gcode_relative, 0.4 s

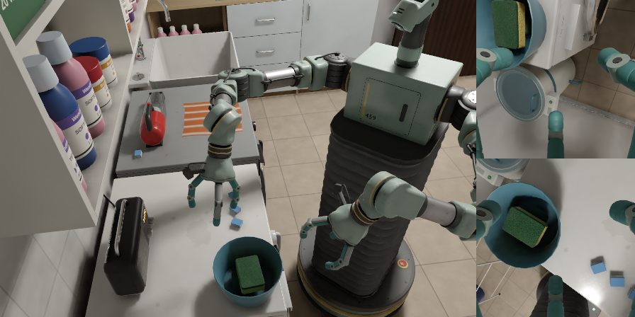R 681 -211 232, 40 13 -91, -60 -71 -37, 110, tips 0 -63 147, 55 32 147, -55 32 147. L 581 60 193, 17 -42 -89, -97 9 -23, 88, tips 0 52 147, 45 -26 147, -45 -26 147. Camera 1115 270 976, -56 -50 -66, -63 78 -5

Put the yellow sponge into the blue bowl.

T1 G91 G1 X0.1 Y0.1 Z0.0 A0.0 B0.0 C0.0 S110.7
T2 G91 G1 X-2.2 Y2.2 Z2.4 A0.0 B0.0 C0.0 S88.7
